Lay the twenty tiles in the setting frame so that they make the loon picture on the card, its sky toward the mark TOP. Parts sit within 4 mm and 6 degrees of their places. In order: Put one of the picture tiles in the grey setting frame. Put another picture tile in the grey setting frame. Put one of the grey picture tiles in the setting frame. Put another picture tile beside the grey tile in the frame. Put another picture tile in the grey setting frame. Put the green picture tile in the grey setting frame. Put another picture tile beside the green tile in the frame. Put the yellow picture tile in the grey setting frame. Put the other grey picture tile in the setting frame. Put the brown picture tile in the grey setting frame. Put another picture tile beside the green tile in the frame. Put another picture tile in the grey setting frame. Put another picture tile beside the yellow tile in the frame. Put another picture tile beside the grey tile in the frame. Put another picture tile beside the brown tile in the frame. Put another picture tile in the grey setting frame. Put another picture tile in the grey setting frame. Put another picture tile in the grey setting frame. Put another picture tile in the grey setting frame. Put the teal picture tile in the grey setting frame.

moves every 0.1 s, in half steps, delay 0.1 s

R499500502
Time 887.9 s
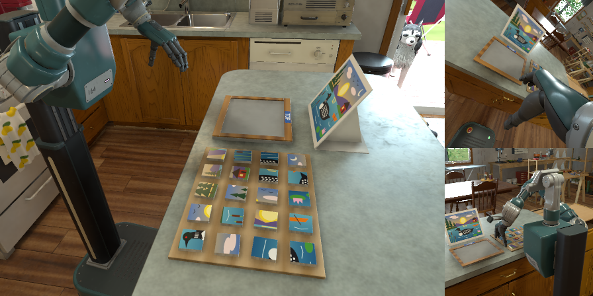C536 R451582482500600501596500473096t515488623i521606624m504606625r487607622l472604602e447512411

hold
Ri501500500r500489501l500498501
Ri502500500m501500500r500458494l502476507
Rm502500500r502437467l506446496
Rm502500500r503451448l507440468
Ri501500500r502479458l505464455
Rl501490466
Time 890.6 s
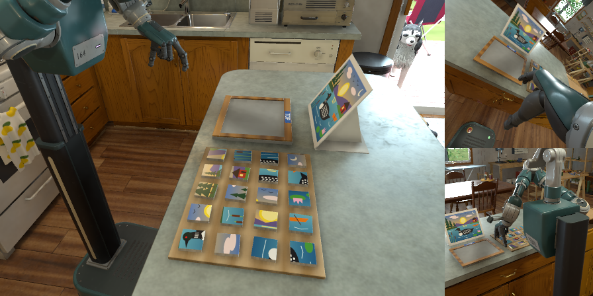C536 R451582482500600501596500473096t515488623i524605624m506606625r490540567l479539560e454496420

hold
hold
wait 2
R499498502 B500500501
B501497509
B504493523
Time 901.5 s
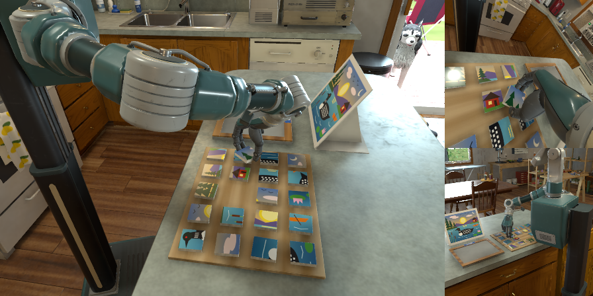C536 R514617416499600499448500585046t515516624i524576625m506577625r490541557l478542551e474541346

R535498618500588497500e529484538
R530498609501582496500
R524498590501568496500
R519498573501556496500e536434565
R518500565500550497500e538418585
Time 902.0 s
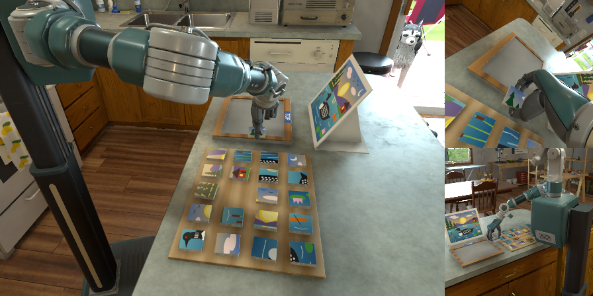C536 R522617441499600499511501599046t515516624i524576625m506577625r490543557l478542551e481535356

R518498559500544497500
R514498551500538497500e522440580
R510498546500536497500e516478558
R509498545500534500500e512518530
R511500549500538500500e514550518
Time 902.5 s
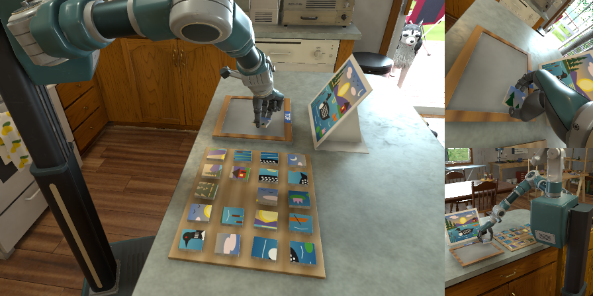C536 R527617457500600500550501586046t515516624i524576625m506577625r490543557l478542551e489519375

R521500571498554499500e519570537
R530498599500574497500e525566585
R534498617500586497500e524554627
R536498621501588496500e514540652
R530502612500582497500
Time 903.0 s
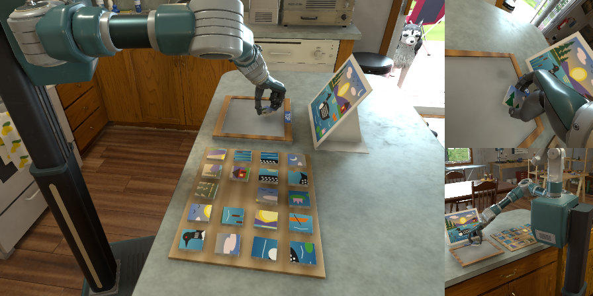C536 R533617476499600500587501550046t515516624i524576625m506577625r490543557l478542551e494533391

R527502599500574497500
R519504577500560497500
R513506558500546497500
R509506537498530499500
R503504522500518500500e483528542
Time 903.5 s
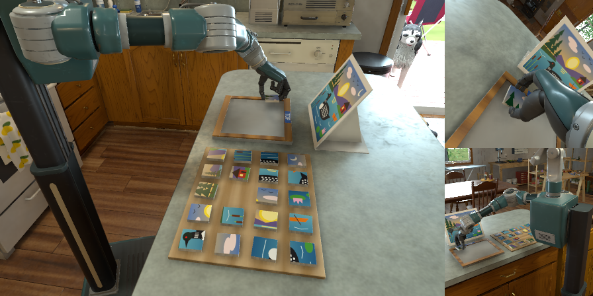C536 R540619499500600500600500493046t515516624i524576625m506577625r490543557l478542551e490542425

R500504510500508500500e491530518
Re497524508
hold
R497498500500500497500
hold
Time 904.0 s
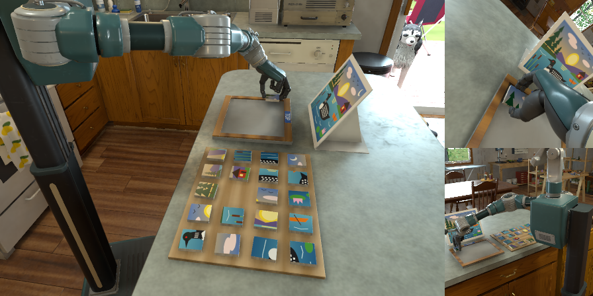C536 R541620502499600500599501485045t515516624i524576625m506577625r490543557l478542551e488547430

hold
R498498499500500500500
Rt502508499
hold
hold
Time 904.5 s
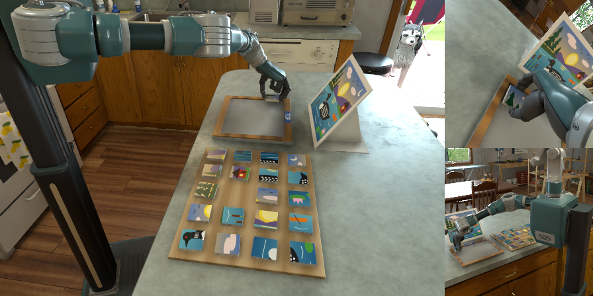C536 R541620502500600500599500484046t516516624i524576625m506576625r490543557l478542551e488547430

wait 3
Rt499508499
hold
hold
R496508495
R497516490500498500500e500520490
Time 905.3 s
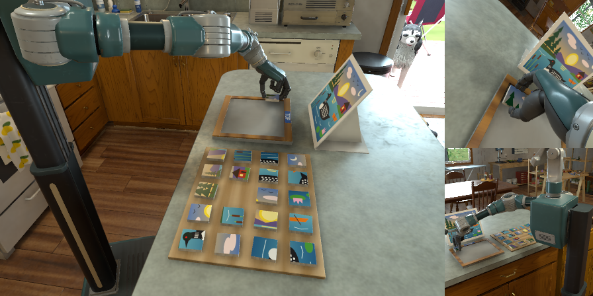C536 R541620502500600500599500484046t515516624i524576625m506576625r490543557l478542551e488547430

R496522492e498528493
R497522498e494530501
R498516503e492524507
R498508509e491524508
R497504508e492520507
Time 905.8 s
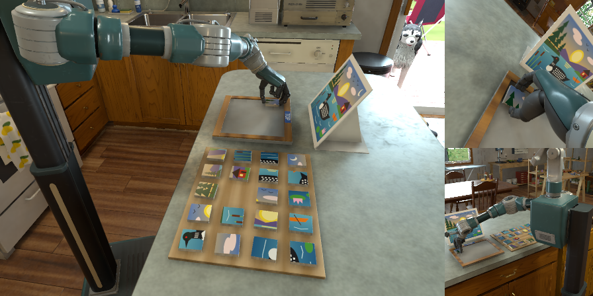C536 R541624501500600500599500485046t515516624i524576625m506576625r490543557l478542551e488552429

R498508503e494518505
hold
hold
hold
R496502499498500499500t500504500i500498500m500499500
R494500501499500494500t500501500i500501500m500501500e498512499
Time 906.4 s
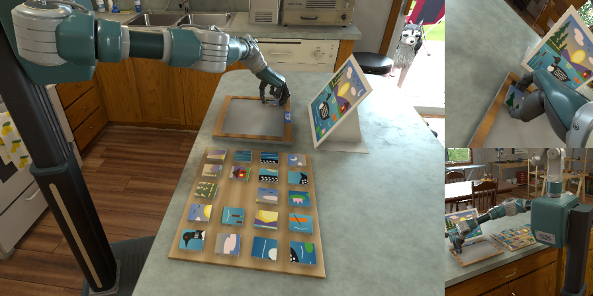C536 R541625502500600500599500485046t515515624i524576625m506576625r490543557l478542551e487555429

R493494500497502485500t500499500e496518495
R488490499496502476500t500498500i500502500m500501500e496520495
R491490498496502476500t500497500i500502500m500502500e495518496
R498494496498502483500t500495500i500506500m500505500r500500502l500499501e496518499
R511498496t500497500m500505500r500498504l500499503
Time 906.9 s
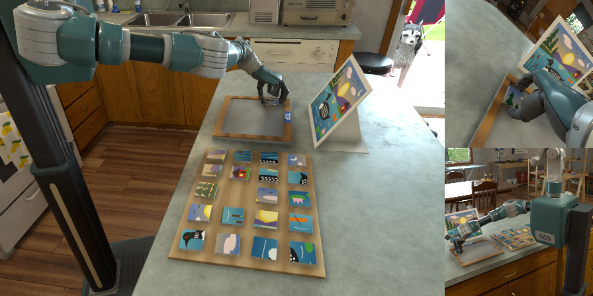C536 R541623502513599498598487484050t515513624i524578625m506578625r490543557l478542551e487558428

R519498495500500497500r500497506l500499503e496510502
R522498497r500498505l501498504e494514505
R521500496r500501503l501499505e494514505
R514500498r500500502e495508506
R507498500r500500502l500500502
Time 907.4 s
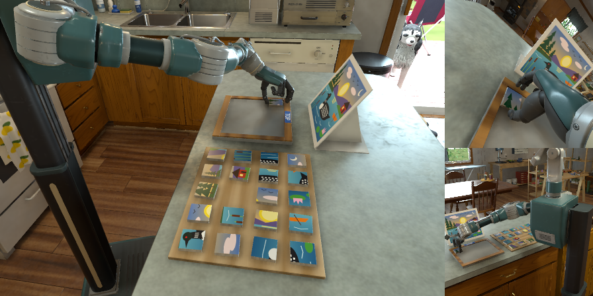C536 R545623501516599497597483484058t515510624i524583625m506583625r490541564l479539557e485561428

R502498501l500500501
Rl500500501
Rt500501500
hold
Rt500502500
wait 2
R494498501
R491492498t500503500
R490480493500498503500
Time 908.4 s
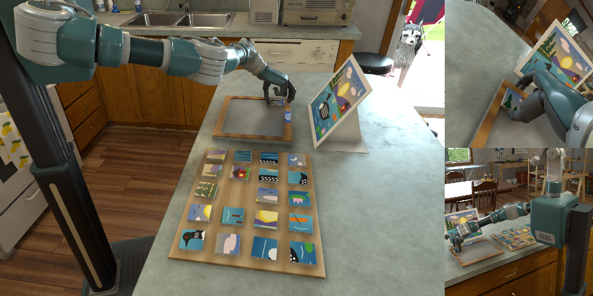C536 R547623501517599497597483484059t515509624i524583625m506583625r490541566l478539559e485562429

R490468480501494508500t499500500
R487470457500486513500t500499500
R480480431502480514500
R468492400502470514500e525490360
R461498374500462513500e514486334
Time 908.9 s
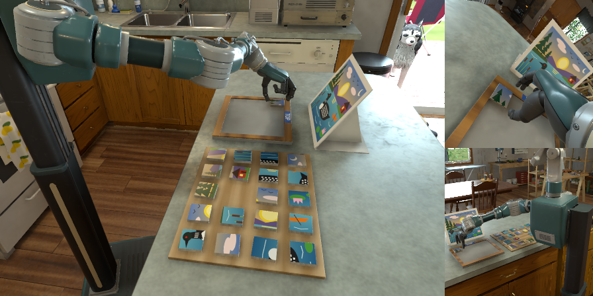C536 R544617493510599499599490492057t515511624i524583625m506583625r490541566l478539559e490559415

R458500361499458514500e497482326
R455500362499458514500e478484332
R454500363498458509500e462480337
R453502365499458504500e447476343
R454500363499458504500
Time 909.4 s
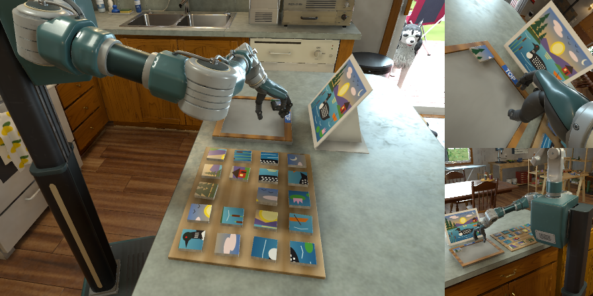C536 R533617459501600500596499526057t515511624i524583625m506583625r490541566l478539559e487555373

R454500363500458503500
R455500365500458503500
R454502363500458503500
R455500365500458503500
R455498365502458501500
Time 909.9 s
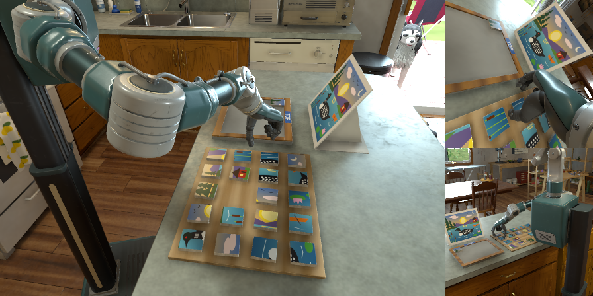C536 R522617425500600500580500559057t515511624i524583625m506583625r490541566l478539559e466547338

R456498370502460501500
R458500374500462500500
R460500375500460500500
R459500373502460501500
R457500369502460501500
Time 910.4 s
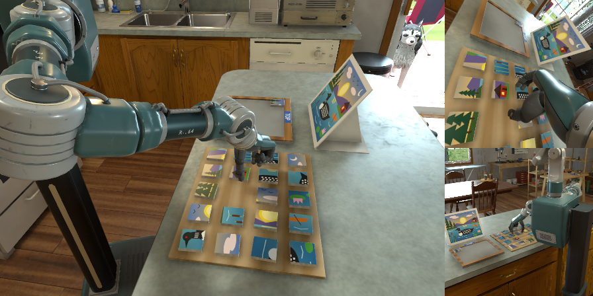C536 R512617391501600500555500583057t515511624i524583625m506583625r490541566l478539559e441540322

R456500367502458501500
R459502373502460501500
R463504384499462502500
R469506406499470502500
R475506428499476502500
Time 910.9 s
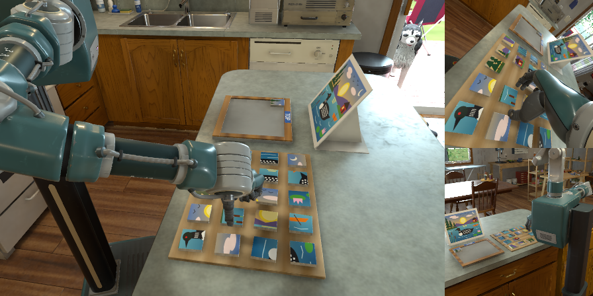C536 R502618359501600500524499597057t515511624i524583625m506583625r490541566l478539559e426537317

R481506453499484502500
R488506470499490502500
R493504487
R496502495
R497500500
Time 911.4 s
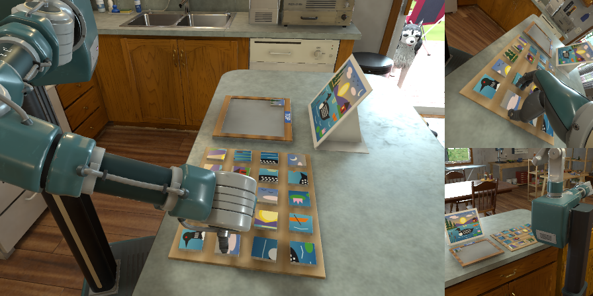C536 R498620347500600500511500599057t515511624i524583625m506583625r490541566l478539559e425536317

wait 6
R498498503
hold
hold
R502512501
R504524501501498498500
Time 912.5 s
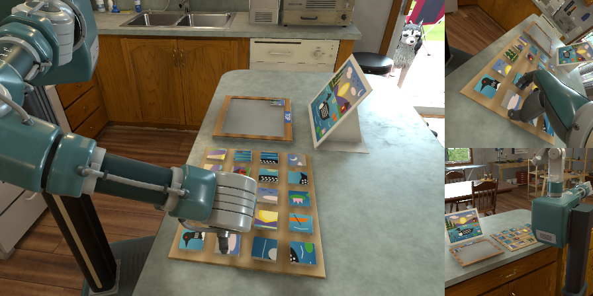C536 R498620347500600500511500599057t515511624i524583625m506583625r490541566l478539559e426537317

R503530500
R500526500
R496520502
R498510503
hold
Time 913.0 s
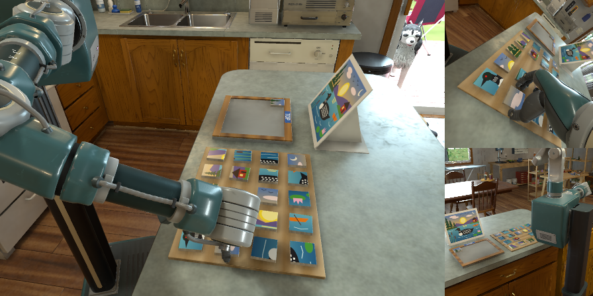C536 R499626346500600501510499599057t515511624i524583625m506583625r490541566l478539559e429538318

R497502500
Rm500501500
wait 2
Rt500506500i500494500m500495500
Rt500511500i500489500m500489500
Rt500512500i500488500m500488500
Rt500504500i500499500m500497500
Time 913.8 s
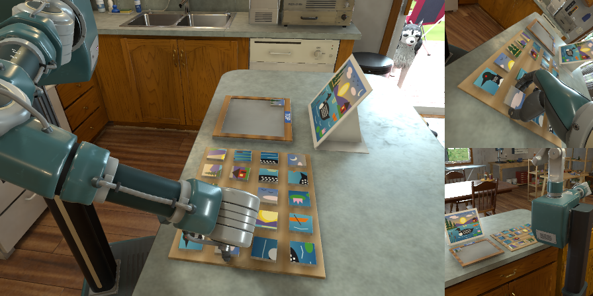C536 R499626346500600500510500599047t515514625i524577626m506576625r490541566l478539559e429538318

Rt500504499i500501499m500501499l501500499
Rt500508499i499499499m500500499r500500497l501500497
R498498503
R498492503t500508499i500496500m500496500r500500497l500500497
R498484503r500500497l500500498
R498474503i500495499m500495499l500500498
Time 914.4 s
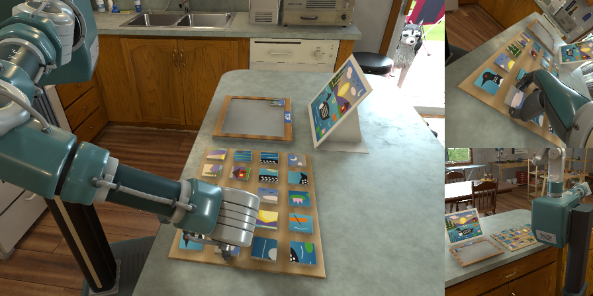C536 R499626346500600500510500599046t515516624i524577625m507577625r490541563l479539556e429538318

R500466507i499495500r500500497l501501498
R502464514
R507470530t501508500i500496500r500501497l500501498
R513476555
R524486584499502502500
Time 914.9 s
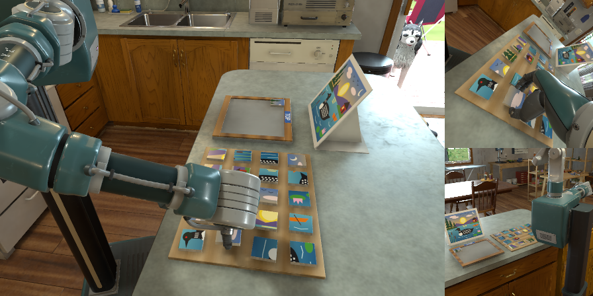C536 R500619349500600501511499599046t515515624i524576626m507576625r490541559l479541553e427537317

R533492614
R540498632r499501499l500501499
R541498637
R539498636
R539498636500502497500e579516538
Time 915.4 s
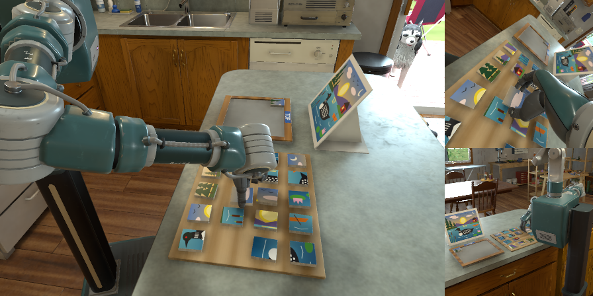C536 R508617373499600500511500599046t515515625i524576626m507576625r490542557l478541552e440541321

R539498636
R539498636
R539500636500502500500
R539498636e588514576
R539498636e587510584
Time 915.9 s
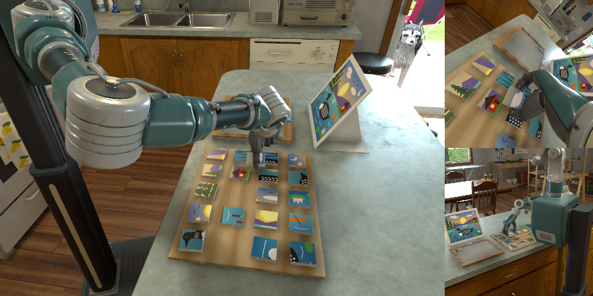C536 R519617411500600500513500599046t515515625i524576626m507576625r490542557l478542551e461546334

R539498636e580506589
R539500636500502497500
R539498636
R539500636
R540500635e553510621
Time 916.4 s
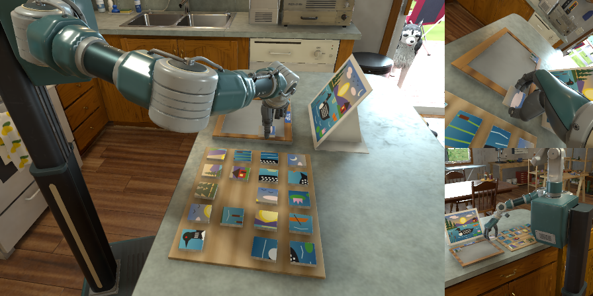C536 R530617445500600500514500599046t515515625i524576626m507576625r490542557l478542551e482548358

R537500629501502498500
R534502620
R527504599
R521506577
R514506551
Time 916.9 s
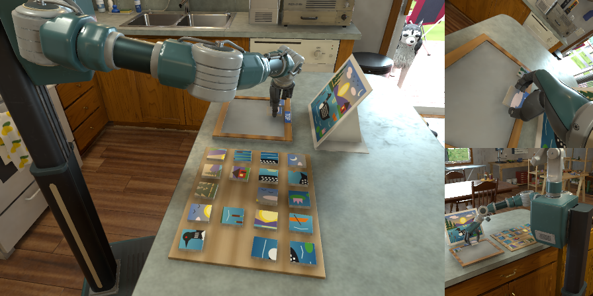C536 R539618474499600500515500599046t515515625i524576626m507576625r490542557l478542551e492551388

R508506532
R505502516
R500502507
hold
R497500500498502499500
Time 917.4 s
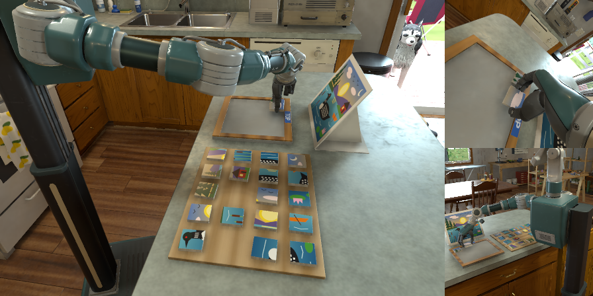C536 R543619485500600500515500599046t515515625i524576626m507576625r490542557l478542551e492553397

hold
hold
hold
hold
R497506508500498500500
R496514512500496500500
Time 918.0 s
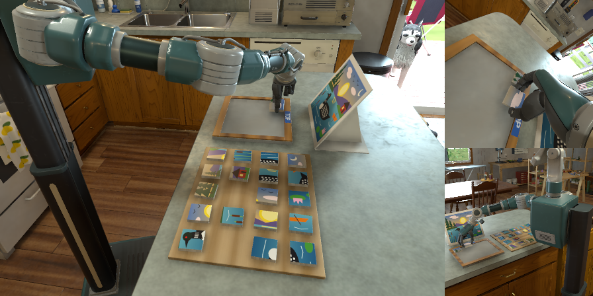C536 R543619485500600500515500599046t515515625i524576626m507576625r490542557l478542551e492553397

R497522510e497512520
R498522506e498510516
R503514500
R503506500
R503504500
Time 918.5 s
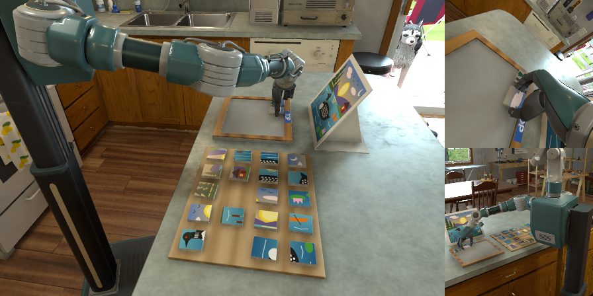C536 R543624486500600500514500599046t515515625i524576626m507576625r490542557l478542551e492556400

R499506502
hold
hold
R497502500501500498500t500505500i500498500m500499500
R496498499506500499500t500501500i500501500m500501500
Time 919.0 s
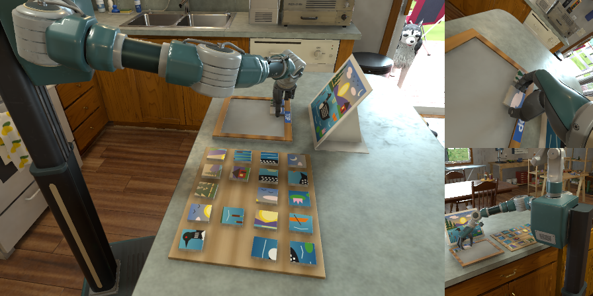C536 R544625486500600500514500599046t516515625i524576625m507576625r490542557l478542551e492556401

R492494497515500497500t500499500
R488492496522502497500t500498500i500502500m500501500
R490492497522502497500t500498500i500502500m500502500
R492492504517500498500t500497500i500503500m500503500
R496496515t500496500i500506500m500505500r500500502l500498502
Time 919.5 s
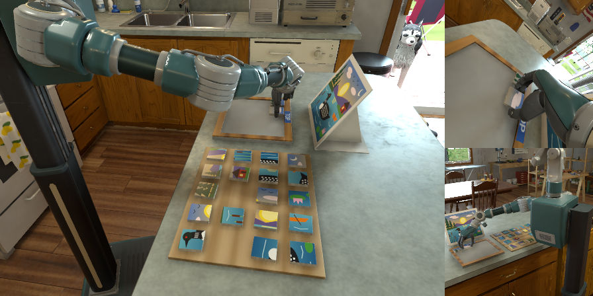C536 R543623485502599515514485598051t515513625i524578626m507578625r490542557l478542551e491560393

R499498524503500500500t500497500r501497504l500499503
R501500528t500499500i499503500r500498506l501498506
R500500526r500500504
R499498517r500500502l500500503
R498498509r500500502l500500502
